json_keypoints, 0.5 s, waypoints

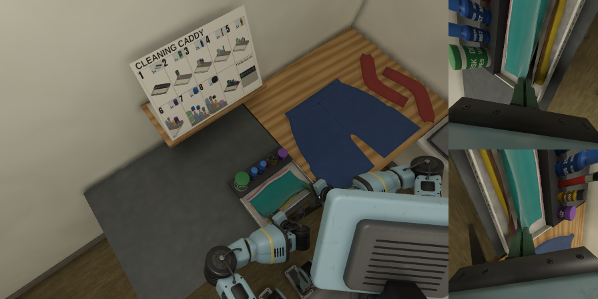R 413 -260 63, 62 1 -79, 79 0 62, 2. L 414 -44 62, 62 0 -79, -79 0 -62, 2. Base. Camera 374 230 1210, 32 -24 -92, -60 -80 0
{"right": {"points": [338.9, -262.1, 157.1, 403.9, -260.4, 55.6, 421.6, -260.4, 69.4]}, "left": {"points": [340.1, -44.7, 155.8, 405.6, -44.2, 54.6, 423.2, -44.1, 68.5]}, "base": [0.0, 0.0, 0.000]}

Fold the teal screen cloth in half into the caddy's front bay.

{"right": {"points": [338.7, -261.8, 158.6, 396.2, -260.5, 51.1, 429.8, -260.4, 77.6]}, "left": {"points": [340.1, -44.8, 158.1, 398.2, -44.2, 51.1, 430.7, -44.0, 76.7]}}
